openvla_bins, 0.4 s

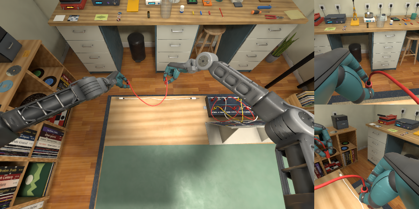R 51 -127 678, -43 64 63, -59 -73 34, 2, tips 15 35 124, 16 60 126, 6 46 63, -10 43 55. L -158 -107 675, 51 26 82, 21 89 -41, 2, tips 15 -35 124, 16 -60 125, 7 -45 63, -10 -43 56. Base. Head 0 65. Camera 837, 0 -42 -91

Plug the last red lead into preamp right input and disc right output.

128 128 128 128 128 128 1 128 128 128 128 128 128 128 128 128 128 128 128 128 128 128 128 128 128 0 129 129 128 128 128 128 128 128 128 128 128 128 128 114 125 128 128
